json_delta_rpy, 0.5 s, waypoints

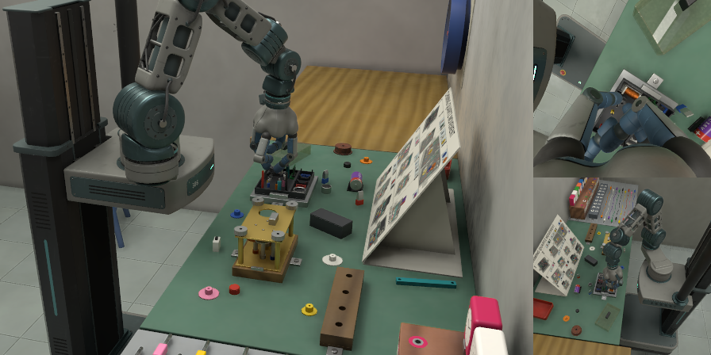R 320 130 52, -7 8 -99, 98 -20 -9, 8, tips 0 -13 157, -23 0 98, 0 14 157, -21 0 124. Base. Camera 650 -1205 617, -23 89 -40, 97 26 2

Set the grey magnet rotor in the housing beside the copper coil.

{"arm": {"position": {"x": -0.3, "y": -0.9, "z": -3.4}, "rotation": {"roll": 0.0, "pitch": 0.2, "yaw": 0.0}, "grip": 0.00, "thumb": {"thumb_x": 0.0, "thumb_y": 1.9, "thumb_z": -0.3}, "index": {"index_x": -0.1, "index_y": 0.0, "index_z": -0.3}, "middle": {"middle_x": 0.0, "middle_y": -3.8, "middle_z": -1.5}, "ring": {"ring_x": 0.2, "ring_y": 0.0, "ring_z": -0.2}}}
